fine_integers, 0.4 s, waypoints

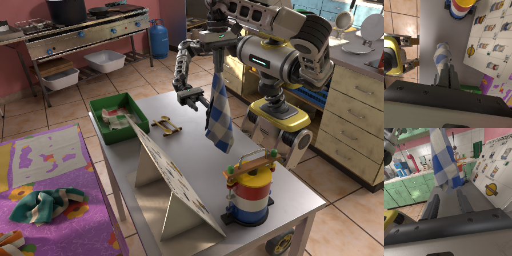R 349 -72 166, 9 99 -7, 100 -9 0, 42. L 379 85 393, 3 11 -99, 99 -16 2, 2. Base. Camera 920 800 757, -43 -71 -56, -84 53 -4
34860,-7190,16626,-13295,-12111,-12374,4188,37867,8474,39277,-23459,-19881,-1512,171,0,0,0

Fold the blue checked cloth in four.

34792,-7166,16651,-13292,-12113,-12375,4188,38058,8216,39218,-25840,-16227,-2419,0,3,2,0
